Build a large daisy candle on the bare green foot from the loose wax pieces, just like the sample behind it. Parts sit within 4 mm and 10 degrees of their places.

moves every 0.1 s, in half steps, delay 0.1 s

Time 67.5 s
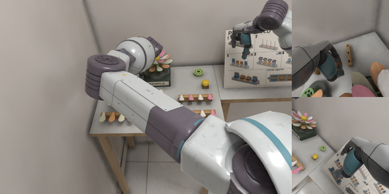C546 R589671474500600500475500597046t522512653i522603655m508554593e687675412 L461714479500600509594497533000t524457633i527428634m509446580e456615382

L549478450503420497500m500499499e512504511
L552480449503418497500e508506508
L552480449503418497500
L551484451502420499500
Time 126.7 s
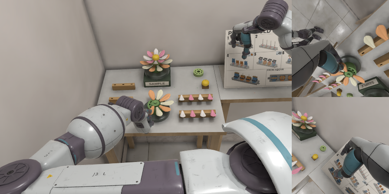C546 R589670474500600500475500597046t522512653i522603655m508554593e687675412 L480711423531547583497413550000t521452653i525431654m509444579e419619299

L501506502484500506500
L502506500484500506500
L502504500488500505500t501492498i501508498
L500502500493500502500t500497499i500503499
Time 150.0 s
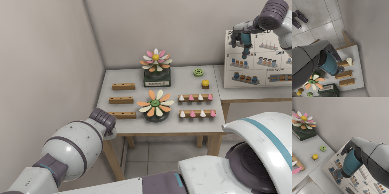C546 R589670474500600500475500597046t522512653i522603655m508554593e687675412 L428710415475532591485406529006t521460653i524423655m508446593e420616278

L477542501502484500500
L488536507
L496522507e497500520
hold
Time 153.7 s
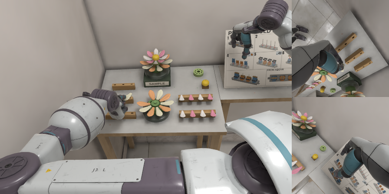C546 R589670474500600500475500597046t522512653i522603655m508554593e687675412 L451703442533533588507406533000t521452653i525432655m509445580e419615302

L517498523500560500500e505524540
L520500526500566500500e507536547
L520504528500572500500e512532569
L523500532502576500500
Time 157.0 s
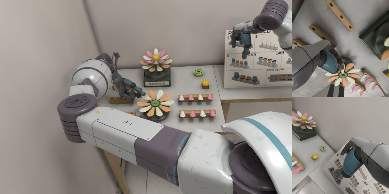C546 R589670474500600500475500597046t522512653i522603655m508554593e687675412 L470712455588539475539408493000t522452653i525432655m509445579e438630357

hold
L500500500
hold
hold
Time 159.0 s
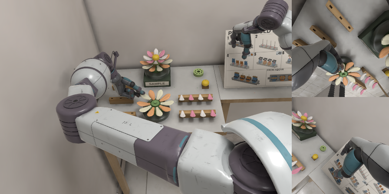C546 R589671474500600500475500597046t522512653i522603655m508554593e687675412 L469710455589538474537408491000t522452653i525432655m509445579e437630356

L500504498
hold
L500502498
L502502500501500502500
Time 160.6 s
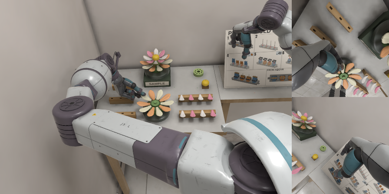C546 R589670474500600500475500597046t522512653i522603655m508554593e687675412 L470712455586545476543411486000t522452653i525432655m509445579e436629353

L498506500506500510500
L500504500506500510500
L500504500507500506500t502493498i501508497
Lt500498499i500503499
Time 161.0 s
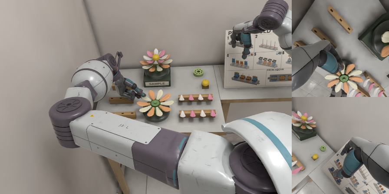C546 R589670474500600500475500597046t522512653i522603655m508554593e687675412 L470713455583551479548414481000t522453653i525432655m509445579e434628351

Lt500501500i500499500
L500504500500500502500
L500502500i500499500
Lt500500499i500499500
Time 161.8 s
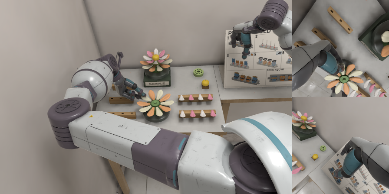C546 R589671474500600500475500597046t522512653i522603655m508554593e687675412 L470714455583552479549415481004t522459653i525426655m509446583e434628351

Lt499501500i499498500m500503506
Lm500501504
R493500502500502498500 Lm500500503
R454494511506510493500 L493498502
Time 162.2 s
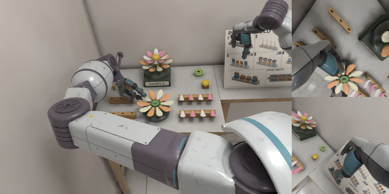C546 R589670474500600500475500597046t522512653i522603655m508554593e687675412 L470714455583552479549415481005t521461653i524424655m509448589e434627351

R412486524515518487500 L484494504m500499502
R380482535530522479500 L471488507m499499502e501486504
R368486542545520474500 L463482507501504504500
R369502546560504475500e404472538 L464468504506516516500
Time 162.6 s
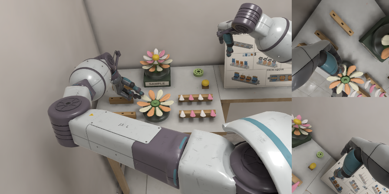C546 R570668481512598514487487598046t522512653i522603655m508554593e670673421 L466712456582552479549415481005t521461653i524424655m509446592e434626351

R383524550565484477500e446484520 L468456494512530528500m500499501
R411552552549464485500e498498501 L474442488520542538500
R441578556520450495500e533508490 L478436480526550544500
R477592560482458508500e544508488 L474440471532554545500
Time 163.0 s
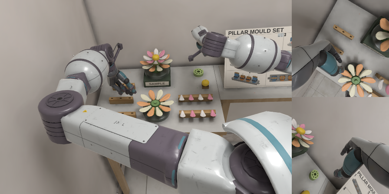C546 R547674493519584551469456584046t522513653i522604655m508554593e656669426 L457702454562572468559431459006t521460653i524424655m508446593e432618349

R504594559448476518500e529502493 L462450462535556543500
R521568550428498526500e503492503 L446460452539554541500
R527544540422514524500e481486510 L436470443543552535500
R518542527449512514500e480498505 L431480438544550529500
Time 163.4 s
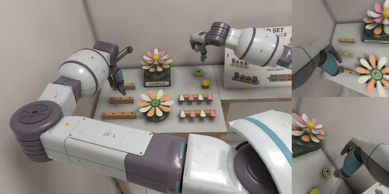C546 R549693504503600508465493594046t522513653i522604655m508554593e658668426 L444692444517596477549471417006t521460653i524424655m508445593e422610324

R508554518482504506500e491514496 L434482441542546523500
R504576517e497526487 L452490453532534514500
R503582521e496526484 L468492470523522508500
R502578519 L484498488512510503500
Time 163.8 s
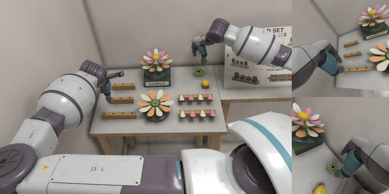C546 R550705507500600500467500594046t522513653i522604655m508554593e657670425 L434689435501600497528497404006t521460653i524424655m508445593e419611303

R501566513
R501550506
R501534502 L498500500500500500500
R500518498
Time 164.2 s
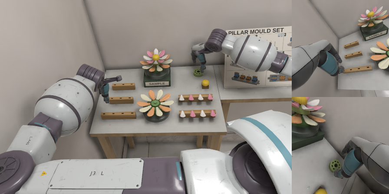C546 R550718509500600500467500594046t522513653i522604655m508554593e656675422 L432689435500600500525500403006t521460653i524424655m508445593e419612298

L500500498
hold
hold
hold
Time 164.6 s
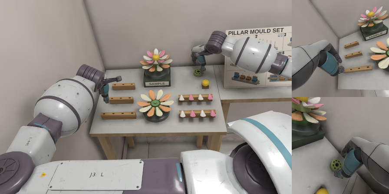C546 R550720509500600500467500594046t522513653i522604655m508554593e656676421 L432689434500600500525501403006t521460653i524424655m508445593e419612298

hold
R500504498
R501512496
R503522497
R503526497
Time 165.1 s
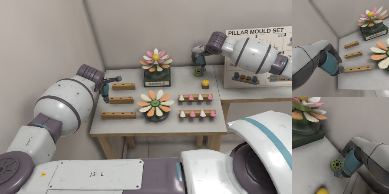C546 R550721508500600500467500594046t522513653i522604655m508554593e656677421 L432689435500600500525500403006t521460653i524424655m508445593e419612298

R502526499
R500524498
R500518500
R500512500
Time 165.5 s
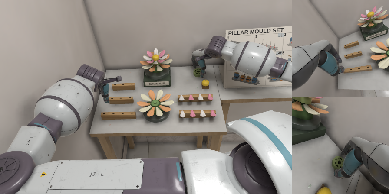C546 R551726508500600500467500594046t522513653i522604655m508554593e656679419 L432689435500600500525500403006t521460653i524424655m508445593e419612298

hold
hold
R500500500t500501500i500498500
Rt500505500i500495500
hold
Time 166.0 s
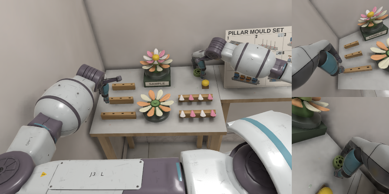C546 R550728508500600500467500594046t522513653i522603655m508554593e656679419 L432689435500600500525500403006t521460653i524424655m508445593e419612298

Ri500495500
Rt500504500i500495500
Ri500495500
Rt500504500i500495500
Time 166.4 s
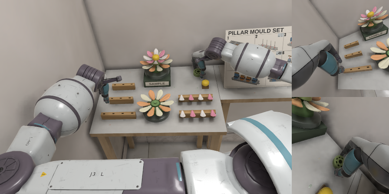C546 R551728508500600500467500594037t522518653i522596655m508554593e656679419 L432689435500600500525500403006t521460653i524424655m508445593e419612298

Rt499504500i500495500
Rt500503500i500497500
Rt501508499i501492499m500500497
Rt501513498i501487498m500499496
Rt501514498i502487498
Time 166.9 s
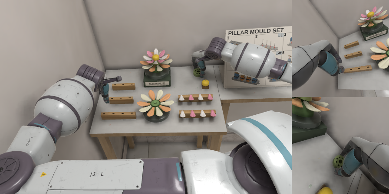C546 R551728508500600500467500594034t522520653i522594655m508554591e656679419 L432689435500600500525500403006t521460653i524424655m508445593e419612298

Rt501515498i502485498m500500496
R500496500i502484498m500500496
R500492500m500500496
R500480500m500500496e504488509
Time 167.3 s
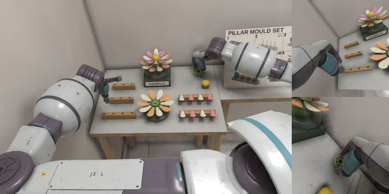C546 R551727508500600500467500594032t522521653i522593655m508553586e656679419 L432689435500600500525500403006t521460653i524424655m508445593e419612298

R498470500
R495456495t500515498m501500496
R489448487498502500500
R472448472m500501497
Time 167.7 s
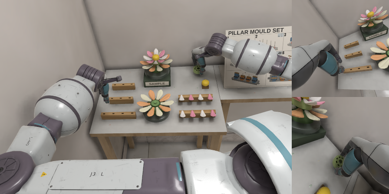C546 R550720507500600501467500595032t522520653i521593655m509553582e656677421 L432689435500600500525500403006t521460653i524424655m508445593e419612298

R452458453498504500500
R434466434500506500500e464504504
R424470424500506500500m500502498e454504503
R421472419500506498500
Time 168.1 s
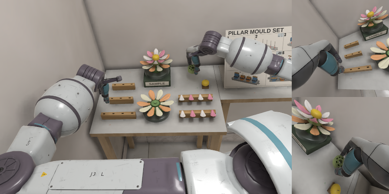C546 R539711496499600500471499596033t521521653i521593655m509555580e652676422 L432689435500600500525500403006t521460653i524424655m508445593e419612298

R421470419498506500500
R421472419498508500500
R421474421499508498500e429502497
R419476420500506498500e427498496
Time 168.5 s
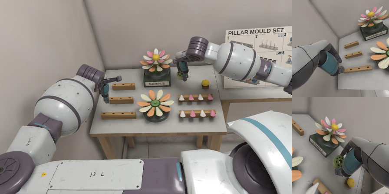C546 R522705479499600500476500597034t521521653i522593655m509556578e639679421 L432689435500600500525500403006t521460653i524424655m508445593e419612298

R419476420500506500500e424500492
R419486418498508500500e421504487
R421494419498508500500e418504482
R421500421500506498500e417504476
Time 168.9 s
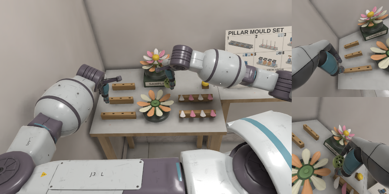C546 R505701461499600500482500598034t521521653i521593655m509556578e623679419 L432689435500600500525500403006t521460653i524424655m508445593e419612298

R422502423500506498500e420504472
R432510432500506500500e434498482
R449516446500504500500e459482500
R470514470e481474512
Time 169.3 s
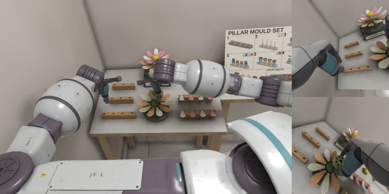C546 R490702445500600500486500599034t521521653i522593655m509556578e607680414 L432690434500600500525500403006t521460653i524424655m508445593e419612298

R486508488e493480511
R499508496e501492504
R500502500e501498502
hold
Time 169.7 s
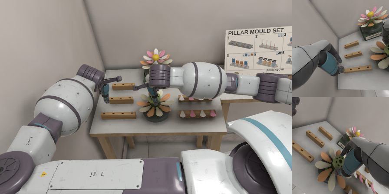C546 R487704443500600500486500599034t521521653i522593655m509556578e604676416 L432689435500600500525500403006t521460653i524424655m508445593e419612298

hold
hold
hold
hold
R500504498502500500500e503494505
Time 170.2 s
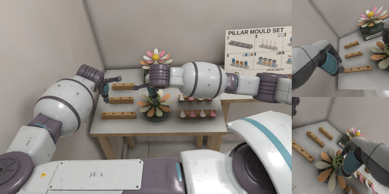C546 R487704443500600500486500599034t521521653i522593655m509556578e604676416 L432689435500600500525500403006t521460653i524424655m508445593e419612298

R501510494504500499500e504488509
R501514494e505486512
R501514494502498499500e504488509
R500512498502498499500e503492505
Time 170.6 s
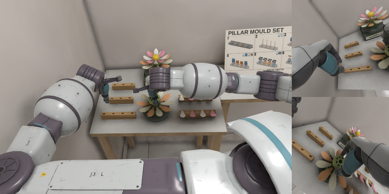C546 R487706442500600502486498599034t521521653i522593655m509556578e605674417 L432689435500600500525500403006t521460653i524424655m508445593e419612298

R500510500e501498502
R500508500
R500506500
hold
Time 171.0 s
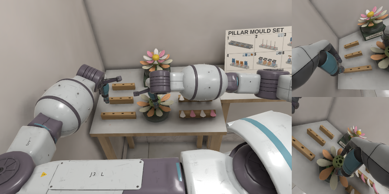C546 R487709441501600503485497599034t521521653i522593655m509556578e605673418 L432690434500600500525500403006t521460653i524424655m508445593e419612298

hold
hold
hold
hold
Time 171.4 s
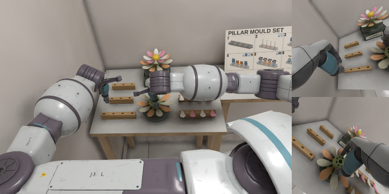C546 R487709441501600503485497599034t521521653i522593655m509556578e605673418 L432689435500600500525500403006t521460653i524424655m508445593e419612298

R500502500
R500504500
R500506500
R500504500t501511498i501489498
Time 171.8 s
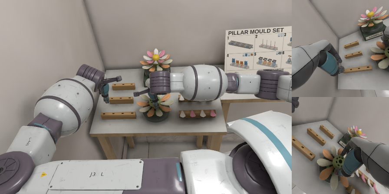C546 R487709441501600503485497599034t521521653i522593655m509556578e605673418 L432689435500600500525500403006t521460653i524424655m508445593e419612298

R500502500t500504500i500496500
Rt500499500i500501500
hold
Rt500499500i500501500
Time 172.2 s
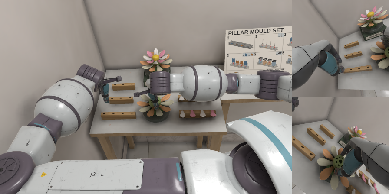C546 R487710441501600503485497599035t521519653i521594655m509556578e606674418 L432689435500600500525500403006t521460653i524424655m508445593e419612298

hold
Rt500497500i500503500
Rt500497500i500503500
hold
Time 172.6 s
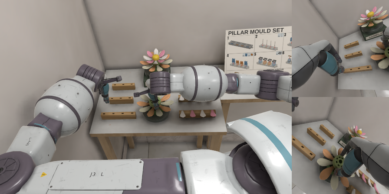C546 R487710441501600503485497599039t521517653i521596655m509556578e606674418 L432689435500600500525500403006t521460653i524424655m508445593e419612298

Rt500501500m500499506
Rm500499507
R500494500m500500507
R500484500m500500507
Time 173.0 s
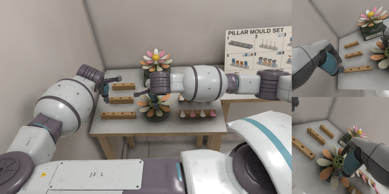C546 R487710441501600503485497599039t521517653i521598655m509555584e606674418 L432689435500600500525500403006t521460653i524424655m508445593e419612298

R502470499500498500500m500500507
R507462498499492498500t500502500i500497500m500499507
R520466493493476496500t500505500i500494500m500499504
R535478484485458492500t500508500i501491500e555482528
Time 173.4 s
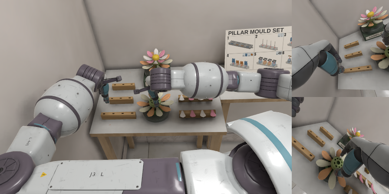C546 R488704441501600503483497598038t521518653i521598655m509555591e606672419 L432689435500600500525500403006t521460653i524424655m508445593e419612298

R551488477481440487500t500511500i501490500
R558492475480430483500t500511500i501489500
R560498472480424481500t500510500i501489500
R559498469482422479500t500510500i501493500e558470524
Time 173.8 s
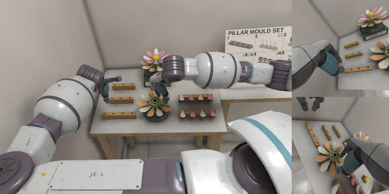C546 R498701436512599494446511583022t521528654i522586655m509554593e619668425 L432689435500600500525500403006t521460653i524424655m508445593e419612298

R558500467485422476500t500505500i501494500e546464524
R558500465488422474500t500503499i501494499m500500499e532464520
R559504463492424473500i500497500m499500500e522468518
R559506463496424472500t500503500
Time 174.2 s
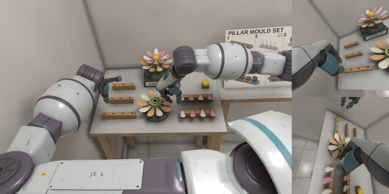C546 R512701430532595498413530539009t521537653i524577655m509554593e630661430 L432689435500600500525500403006t521460653i524424655m508445593e419612298

R559506461501424471500t500504499i500496499m500500499
R561508461503424472500t500499501i500501500m501500500
R563508460507422473500t500501500i500501500
R563510460511422474500m500500501
